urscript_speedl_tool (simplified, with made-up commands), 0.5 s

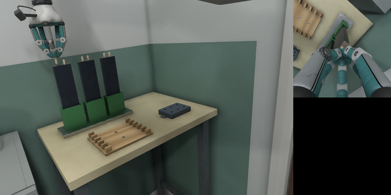R -320 38 703, 0 100 0, -33 0 94, 2, tips 0 -9 146, 9 -2 147, 6 7 147, -5 7 149, -9 -2 147. Base. Camera 337, -3 31 95, 99 10 0

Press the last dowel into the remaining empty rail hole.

speedl(in_tool([-0.005, 0.007, 0.029, 0.00, 0.00, 0.00]), a=5)
rq_move(236)
set_thumb([0.000, 0.000, 0.000])
set_index([0.000, 0.000, 0.000])
set_middle([0.000, 0.000, 0.000])
set_ring([0.000, 0.000, 0.000])
set_little([0.000, 0.002, 0.000])
set_base([0.000, 0.000, 0.000])
